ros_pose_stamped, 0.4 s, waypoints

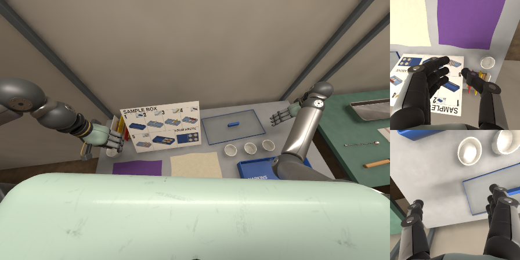R 537 -509 183, 0 0 -100, 0 100 0, 126, tips 0 -75 145, 23 74 147, 0 74 147, -23 74 147. L 315 353 295, 2 -13 -99, -10 99 -13, 23, tips 0 22 145, 23 -20 146, 0 -20 146, -23 -20 146. Base. Camera 119 3 823, 47 1 -88, 3 -100 0
right_pose: {position: {x: 0.5367, y: -0.5090, z: 0.1827}, orientation: {x: 0.000, y: -1.000, z: 0.001, w: 0.001}}
right_gripper: {position: 0.1261}
right_thumb: {thumb_x: 0.0000, thumb_y: -0.0753, thumb_z: 0.1451}
right_index: {index_x: 0.0230, index_y: 0.0736, index_z: 0.1467}
right_middle: {middle_x: 0.0000, middle_y: 0.0736, middle_z: 0.1467}
right_ring: {ring_x: -0.0230, ring_y: 0.0736, ring_z: 0.1467}
left_pose: {position: {x: 0.3155, y: 0.3533, z: 0.2953}, orientation: {x: -0.048, y: 0.997, z: -0.064, w: 0.006}}
left_gripper: {position: 0.0235}
left_thumb: {thumb_x: 0.0000, thumb_y: 0.0217, thumb_z: 0.1449}
left_index: {index_x: 0.0230, index_y: -0.0195, index_z: 0.1465}
left_middle: {middle_x: 0.0000, middle_y: -0.0195, middle_z: 0.1465}
left_ring: {ring_x: -0.0230, ring_y: -0.0195, ring_z: 0.1465}
base: {forward: 0.0000, left: 0.0000, turn_left: 0.000}

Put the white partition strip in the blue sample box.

right_pose: {position: {x: 0.5367, y: -0.5089, z: 0.1827}, orientation: {x: 0.000, y: -1.000, z: 0.000, w: 0.000}}
left_pose: {position: {x: 0.3949, y: 0.4475, z: 0.2262}, orientation: {x: -0.053, y: 0.997, z: -0.064, w: 0.007}}
left_thumb: {thumb_x: 0.0000, thumb_y: 0.0213, thumb_z: 0.1448}
left_index: {index_x: 0.0230, index_y: -0.0199, index_z: 0.1466}
left_middle: {middle_x: 0.0000, middle_y: -0.0199, middle_z: 0.1466}
left_ring: {ring_x: -0.0230, ring_y: -0.0199, ring_z: 0.1466}
base: {forward: -0.0001, left: -0.0001, turn_left: 0.000}
